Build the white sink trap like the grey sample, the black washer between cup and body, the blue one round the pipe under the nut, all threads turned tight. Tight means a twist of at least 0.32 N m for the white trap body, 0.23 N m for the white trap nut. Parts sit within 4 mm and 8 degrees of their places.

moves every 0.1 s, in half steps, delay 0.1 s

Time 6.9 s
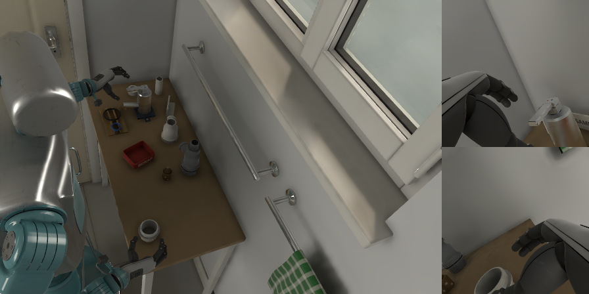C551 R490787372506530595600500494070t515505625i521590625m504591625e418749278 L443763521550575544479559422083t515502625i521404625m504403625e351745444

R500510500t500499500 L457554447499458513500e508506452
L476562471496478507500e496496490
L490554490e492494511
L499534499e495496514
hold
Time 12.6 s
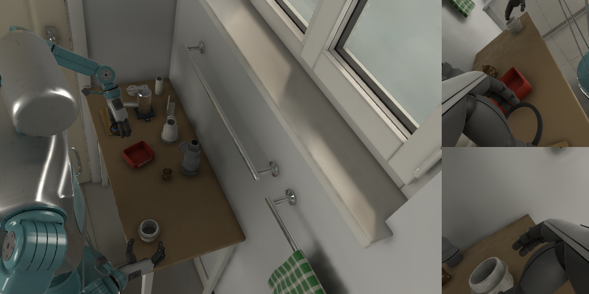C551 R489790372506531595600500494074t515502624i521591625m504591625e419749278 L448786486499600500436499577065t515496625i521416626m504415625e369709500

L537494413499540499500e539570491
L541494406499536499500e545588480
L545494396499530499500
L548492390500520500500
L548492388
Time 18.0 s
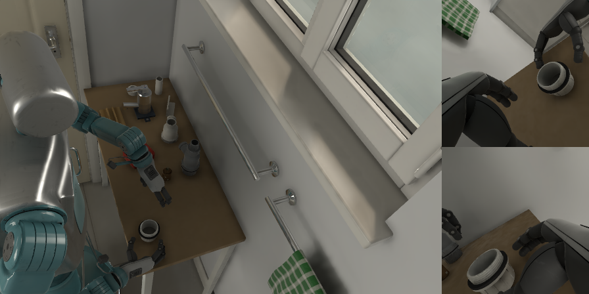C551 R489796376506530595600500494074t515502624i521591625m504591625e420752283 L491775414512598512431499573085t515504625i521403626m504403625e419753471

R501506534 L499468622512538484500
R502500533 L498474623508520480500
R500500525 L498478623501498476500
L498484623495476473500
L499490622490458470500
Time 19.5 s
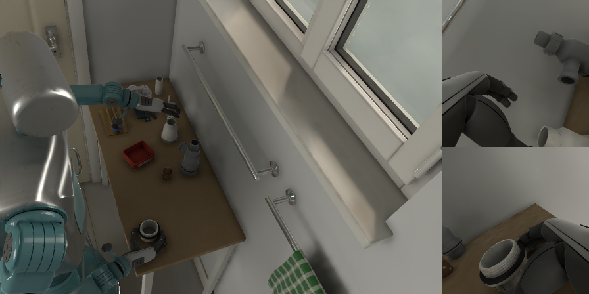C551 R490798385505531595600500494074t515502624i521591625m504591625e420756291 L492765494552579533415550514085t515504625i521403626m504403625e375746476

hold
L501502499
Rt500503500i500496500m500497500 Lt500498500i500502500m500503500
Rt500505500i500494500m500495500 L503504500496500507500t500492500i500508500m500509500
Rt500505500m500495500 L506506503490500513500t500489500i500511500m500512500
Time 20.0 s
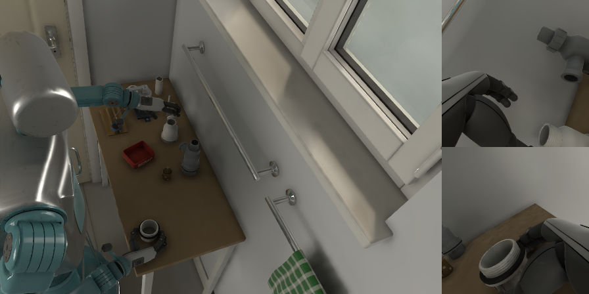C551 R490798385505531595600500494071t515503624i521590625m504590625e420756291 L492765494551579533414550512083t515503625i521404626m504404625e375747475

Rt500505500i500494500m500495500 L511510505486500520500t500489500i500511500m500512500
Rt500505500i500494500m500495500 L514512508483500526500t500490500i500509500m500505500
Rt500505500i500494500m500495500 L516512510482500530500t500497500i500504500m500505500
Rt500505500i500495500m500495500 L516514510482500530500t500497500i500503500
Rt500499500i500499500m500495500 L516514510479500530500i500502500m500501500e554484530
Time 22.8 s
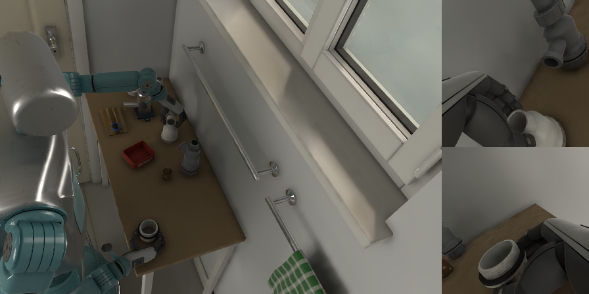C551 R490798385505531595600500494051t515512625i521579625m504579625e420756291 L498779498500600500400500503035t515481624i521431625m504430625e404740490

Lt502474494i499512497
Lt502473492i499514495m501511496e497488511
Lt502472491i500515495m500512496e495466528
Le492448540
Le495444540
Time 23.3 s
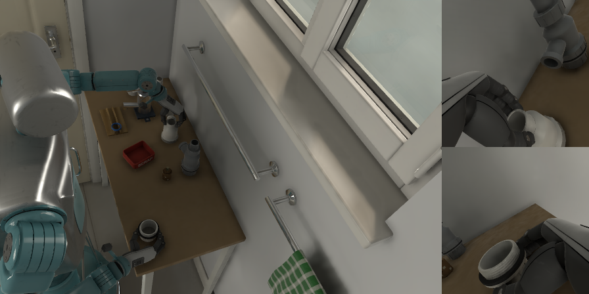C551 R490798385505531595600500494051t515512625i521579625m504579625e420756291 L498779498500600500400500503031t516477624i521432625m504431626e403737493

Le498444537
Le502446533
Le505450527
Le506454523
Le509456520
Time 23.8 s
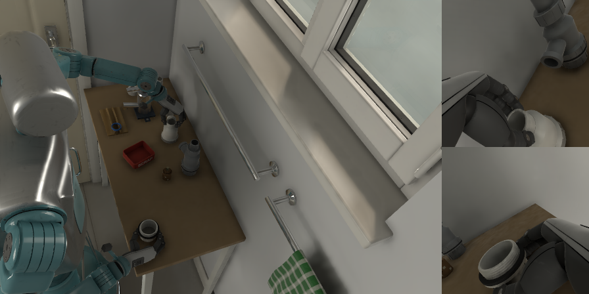C551 R490798385505531595600500494051t515512625i521578625m504579625e420756291 L498779498500600500400500503030t516477624i522432625m503431626e403723502

Le509458517
Le512462514
Le511464511
Le510466510
Le511468508
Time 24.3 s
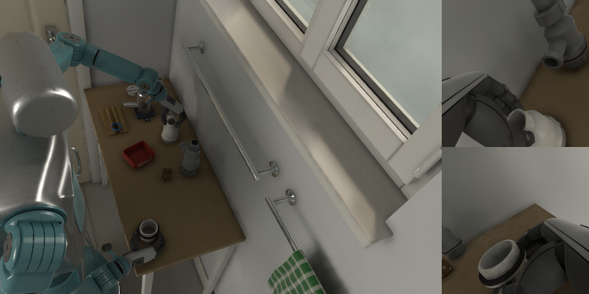C551 R490798385505531595600500494051t515512625i521578625m504579625e420756291 L498779498500600500400500503030t516477624i522432625m503431626e405712506

Le511468508
L500502500499500501500t501474492m501513495e513470507
Le511470505
Le513472504
Le514474503
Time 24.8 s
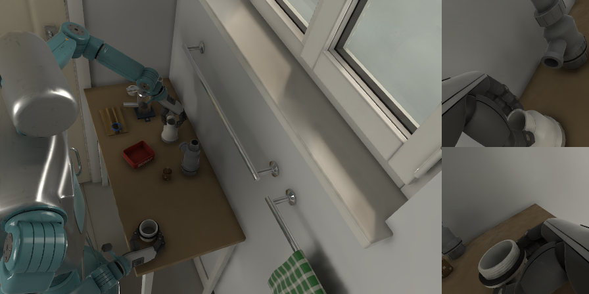C551 R490798385505531595600500494051t515512625i521578625m504579625e420756291 L498779498500600500400500503030t516477624i522432625m503431625e408704508

Le514472503
Le514468503
L500498500e516470501
L500482497e504472501
L498458493500502500500
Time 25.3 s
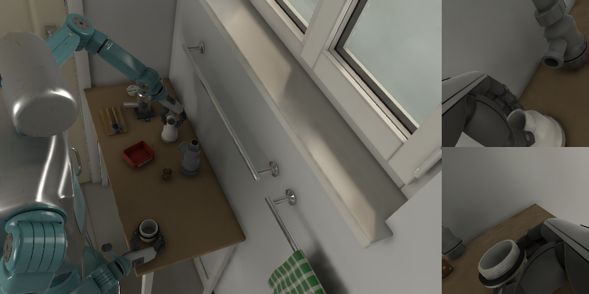C551 R490798385505531595600500494051t515512625i521578625m504579625e420756291 L498779498500600500400500503030t516477624i522432625m503431625e411696509

L492438470500516500500
L486428445500536500500t501471491i498516496m501513495
L479440418500554500500t501468488i498518494m501514494
L474458397500566500500t502464487i498520493m501516494
L471470386499570501500t502463485i499522492m501516493
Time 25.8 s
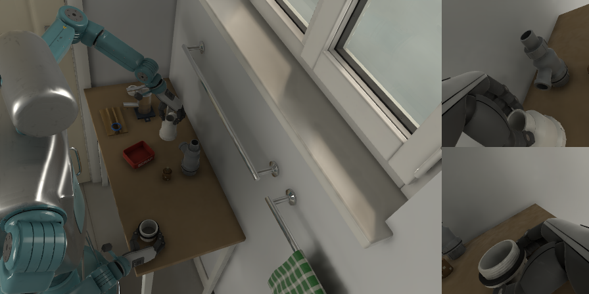C551 R490798385505531595600500494051t515512625i521578625m504579625e420756291 L495765488500600500403500525030t516477624i521432625m504431625e407691509

L471474383499572501500
L474476383499566501500e538492495
L476480382500556500500e549486492
L480484380500538500500
L484488379499520501500
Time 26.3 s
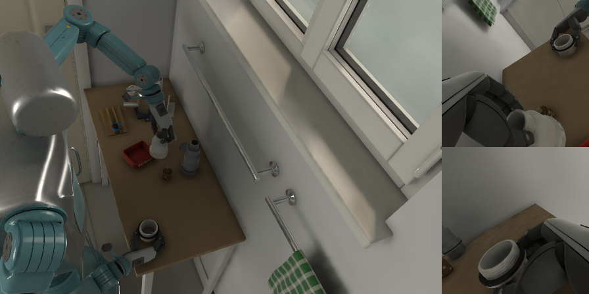C551 R490798385505531595600500494051t515512625i521578625m504579625e420756291 L489758458500600501434500575030t516476624i521432625m503431625e414688509

L490492384499498501500
L494498388500482500500e572488478
L498504398500468500500
L501506409499456501500
L506506416499446499500
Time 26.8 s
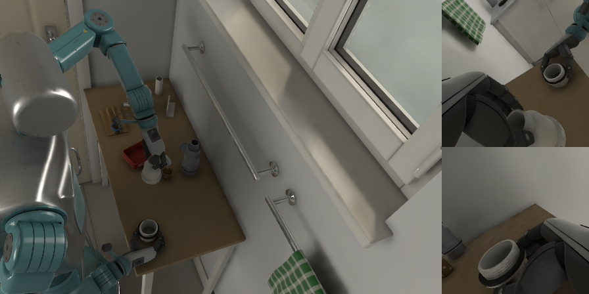C551 R490798385505531595600500494051t515512625i521578625m504579625e420757291 L486757428499600502431498573030t516476624i521432625m503431625e432687503

L509508414499436499500
L513510409497430497500
L513510406497426497500
L511510408499426499500e601556364
L510510412501428499500e585548352
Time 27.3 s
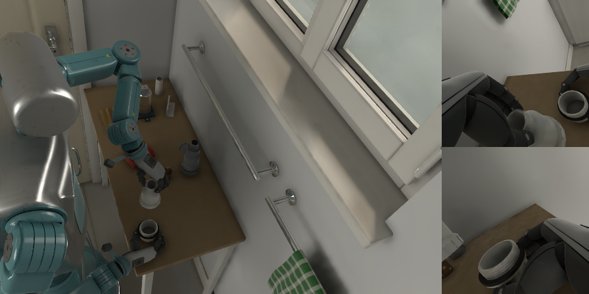C551 R490798385505531595600500494051t515512625i521578625m504579625e420757291 L488760405499600500403499524030t516476624i521432625m503431625e457702484

L509512416501432499500e563546355
L505516435500448500500
L502518458500466500500
L501514482501484499500
hold
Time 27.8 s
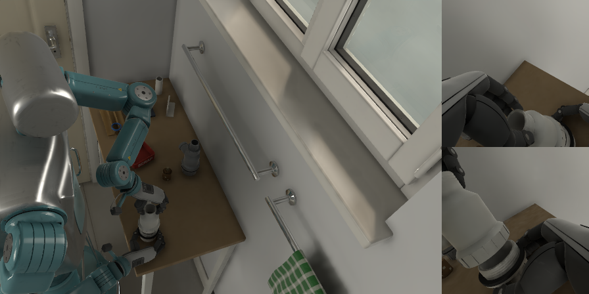C551 R490798385505531595600500494051t515512625i521578625m504579625e420756291 L490763386500600500404499473030t516476624i521432625m503431625e471713453

L500502500500500500500
Lt501464486m501517493
hold
L501502501
L501506501501500501500
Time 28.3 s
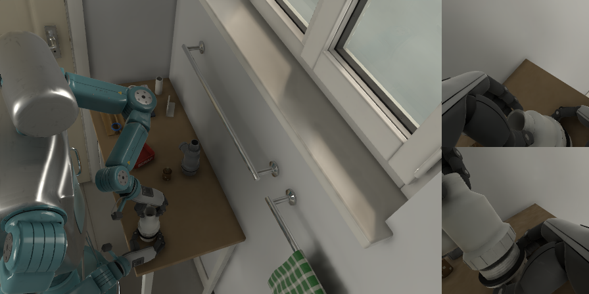C551 R490798385505531595600500494051t515512625i521578625m504579625e420756291 L490764385500600500404500471030t515477624i521432625m503431625e471714451

Rt502541488 L500510500503500503500
L500512500
L500514500503500500500
L500514500
L499510499500500500500
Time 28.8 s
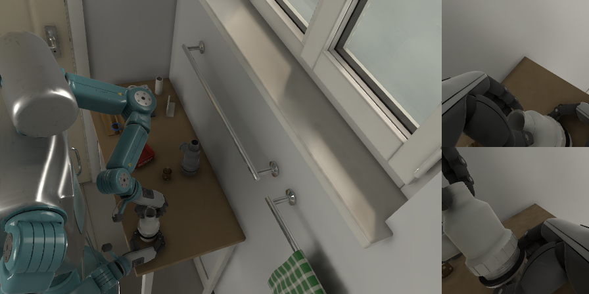C551 R490798385505531595600500494051t515513624i521579625m504580626e420756291 L490767386499600502404499471030t515476624i521432625m503431625e470715451

L500506500
hold
hold
L499504501501506501500
L499504501500514500500t501469489i500517494m502515494
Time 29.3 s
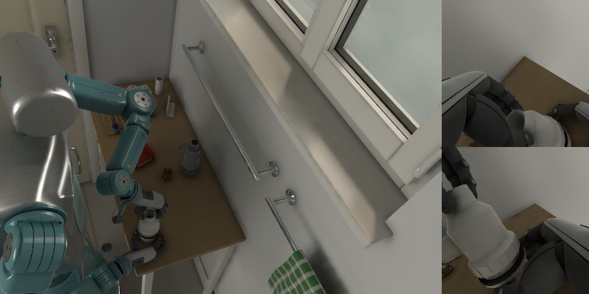C551 R490798385505531595600500494051t515513624i521579625m504580626e420756291 L490767385499600502404500471030t515477624i521433625m503431625e470715450

L499504501499526501500t500473492i500514496m502513495
L499504501499540501500t500476493i499512497m502512495e498476537
L499504501499560501500t500478494i499510497
L499504501499578501500t500479495i499509498m500511496
L496504501499594501500t500480495e480452575
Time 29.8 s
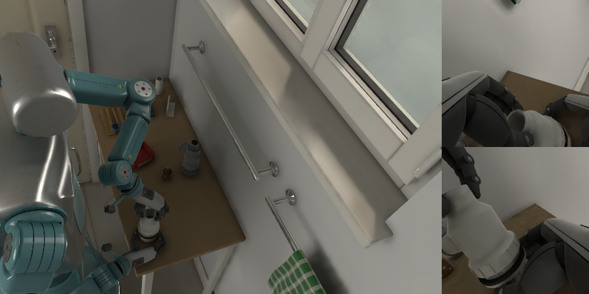C551 R490798385505531595600500494051t515513624i521579625m504580626e420756291 L490767385499600501400499507031t515478624i521433625m504431625e470710458

L496502501499604501500t500480495i499508498
L497502503499610501500t500481495
L497502503497606503500t500482496m501510497e492422534
L497500503496584501500i500507498
L500500503497562500500e510426484
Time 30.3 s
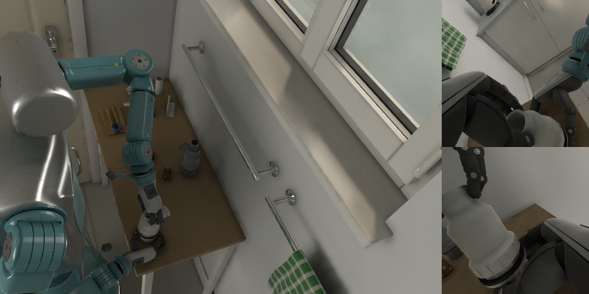C551 R490798385505531595600500494051t515513624i521579625m504580626e420756291 L489767385499600501444498583031t515478624i521432625m504431625e466695472

L500500503499550501500
L501500501500546500500e512448470
L501500501500546500500e504502493
L501500501500552500500e496558516
L499500501499556501500e492588520
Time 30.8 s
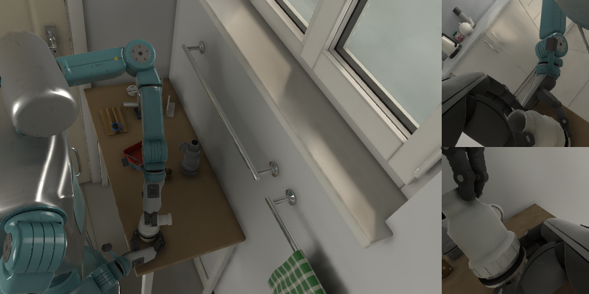C551 R490797385505531595600500494051t515513624i521579625m504580626e420756291 L489767386500600501486499599031t515478624i521432625m504431625e468682468

L499500501497558500500e492592509
L499500501499570499500
L500500503500588500500
L501498501500604500500
L501498501499610499500
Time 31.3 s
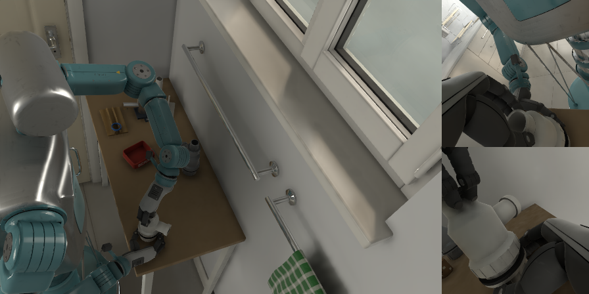C551 R490797385505531595600500494051t515513624i521579625m504580626e420756291 L489767387499600500549500587031t515478624i521432625m504431625e468701467

L500500500499610499500
L500500500501610499500e521516401
L503498500501600499500e511520408
L503498500501582499500
L501500501501556499500
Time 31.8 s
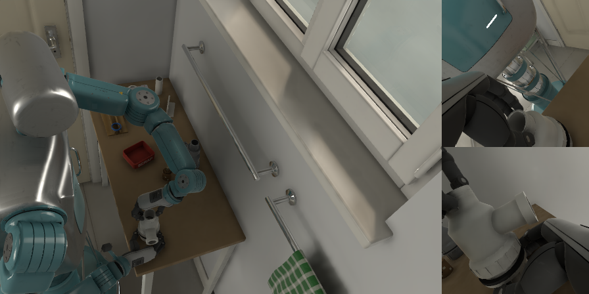C551 R490797385505531595600500494051t515513624i521579625m504580626e420756291 L489767387499600499599501513031t515478624i521432625m504431625e474707444

L500500500501528499500
hold
hold
L500500500501496499500t499487497i499505499m501508497
L500500500501492499500t500496499i500502499m500503499
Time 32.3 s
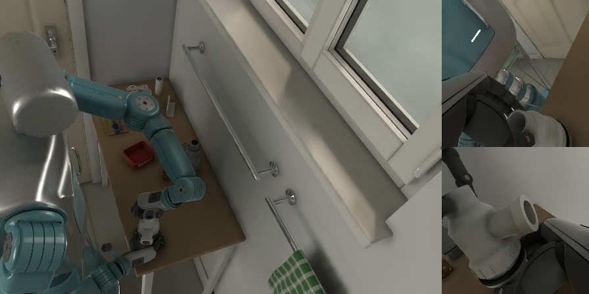C551 R490797385505531595600500494051t515513624i521579625m504580626e420756291 L489767387500600499600500495031t515478624i521432625m504431625e474707438

L500498500500484500500t500501500i500499500m500499500
L500498500500472500500t500501500i500499500
L500500500500454500500t500501500i500498500m500498500
L500500500500434500500t501502500i500497500m500498500e491506558
R500500500 L499500499500414500500t501505500i500494500m500493500
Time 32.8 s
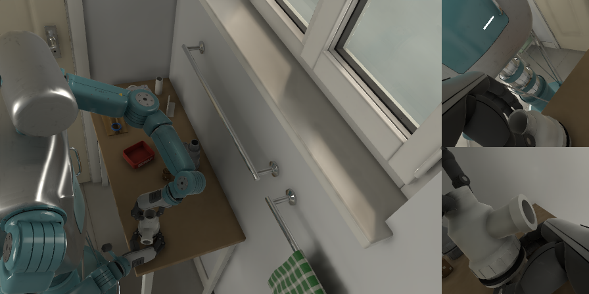C551 R490798385505531595600500494051t515513624i521579625m504580626e420756291 L489767387500600500598500522036t515481624i521430625m504429625e474708442

L497500500500398500500i500494501m500494500
L499500499499390501500t500502500e465510600
L499500499499388501500t500499500
L501500499500392500500
L501502499500398500500
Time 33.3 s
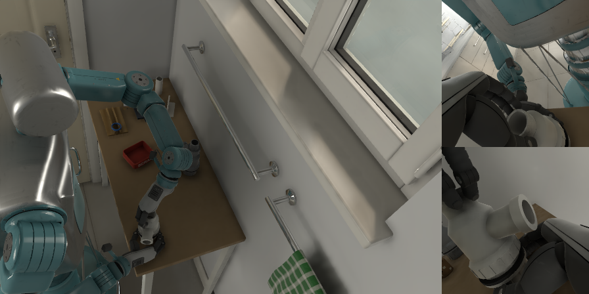C551 R490798385505531595600500494051t515513624i521579625m504580626e420756291 L489767386500600501540499592046t516484625i522423626m504423625e467710465

L499500499500404500500
L499500499497410500500e476500536
L500500497497412500500
L500502497500408500500
L503500497500404500500
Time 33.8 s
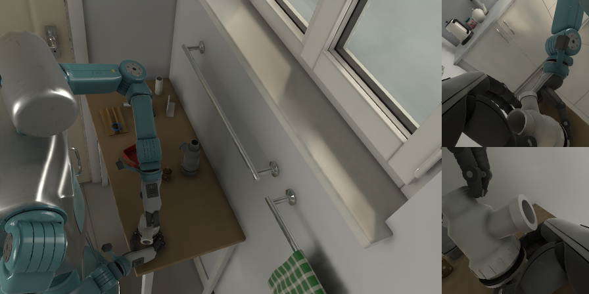C551 R490798385505531595600500494051t515513624i521579625m504580626e420756291 L489768386500600501459499591045t516483625i522423626m504423625e460710477

L506498497499396499500
L506498500499390499500
L506498500501386499500
L506500500501388499500
L503500500501400499500e511544405
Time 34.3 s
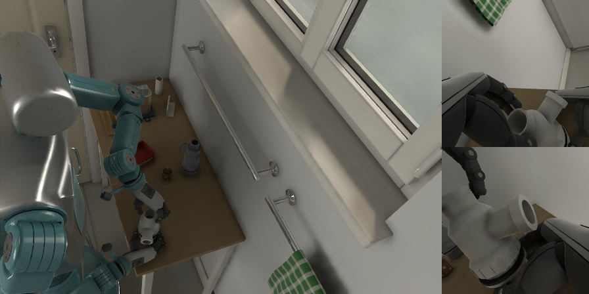C551 R490797385505531595600500494051t515513624i521579625m504580626e420756291 L490767386499600499402500519045t516483625i522423626m504423625e459726466

L501502501503420500500
L500500500503450500500
hold
hold
hold
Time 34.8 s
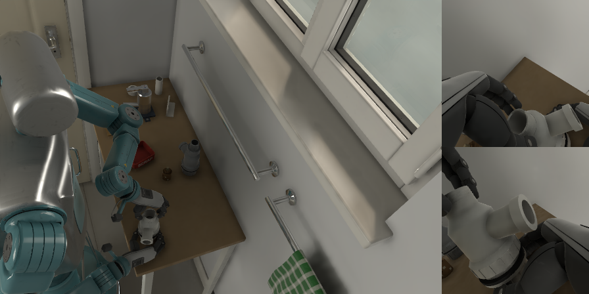C551 R490798385505531595600500494051t515513624i521579625m504580626e420756291 L490767386500600500404500471045t516483625i522423626m504423625e460734450

hold
L500502500500502500500t499495500i500506500m500505500
L500502500500506500500t499494500
L501500501500508500500i500506500m500505500
L500500500500508500500t500495500i500506500m500505500
L500500500500508500500t500501500i500507500m500505500
